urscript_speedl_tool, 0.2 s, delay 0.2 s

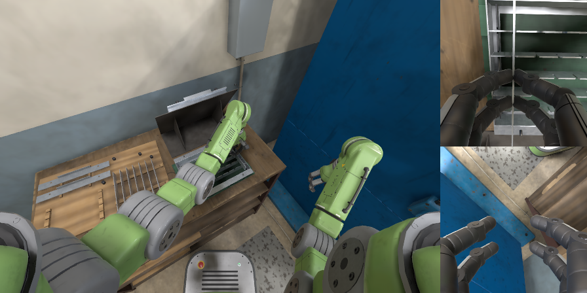R 417 661 286, 0 100 0, -97 0 22, 40, tips 18 -28 146, 18 28 147, -18 28 147, -18 -28 147. L 70 683 481, 0 100 0, -87 0 -49, 0, tips 19 5 146, 18 -6 146, -18 -6 146, -18 5 145. Base. Head 0 53. Camera 768, 0 80 60, 100 0 0

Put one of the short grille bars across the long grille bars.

speedl(in_tool([0.000, 0.000, 0.000, 0.00, 0.00, 0.00]), a=5) # right
rq_move(174) # right
set_thumb([0.000, 0.000, 0.000]) # right
set_index([0.000, 0.000, 0.000]) # right
set_middle([0.000, 0.000, 0.000]) # right
set_ring([0.000, 0.000, 0.000]) # right
speedl(in_tool([0.001, -0.001, 0.020, 0.06, 0.15, 0.00]), a=5) # left
rq_move(255) # left
set_thumb([0.000, 0.000, 0.000]) # left
set_index([0.000, 0.000, 0.000]) # left
set_middle([0.000, 0.000, 0.000]) # left
set_ring([0.000, 0.000, 0.000]) # left
set_base([0.000, 0.000, 0.00])
set_head([0.00, 0.00])
